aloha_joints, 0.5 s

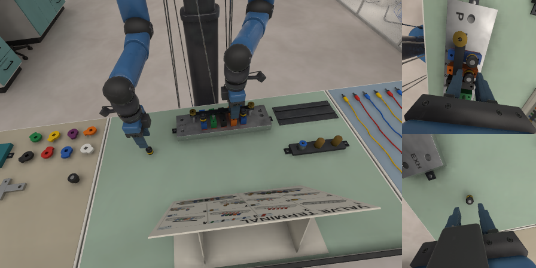R joints 0 3 94 0 -96 -90, 453 -215 87, 0 0 -100, 100 0 0, 42. L joints -21 -10 108 0 -98 -64, 353 109 93, 0 0 -100, 100 8 0, 31. Torso joints 830. Base. Camera 870 23 659, -60 -5 -80, 1 100 -7
[-0.374, -0.174, 1.881, -0.003, -1.707, -1.112, 0.33, -0.001, 0.045, 1.634, 0.001, -1.680, -1.571, 0.44, 0.830, 0.000, 0.000, 0.000]

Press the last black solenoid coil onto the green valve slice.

[-0.323, -0.170, 1.954, -0.003, -1.784, -1.163, 0.45, 0.000, 0.051, 1.563, 0.001, -1.615, -1.572, 0.44, 0.830, 0.000, 0.000, 0.000]
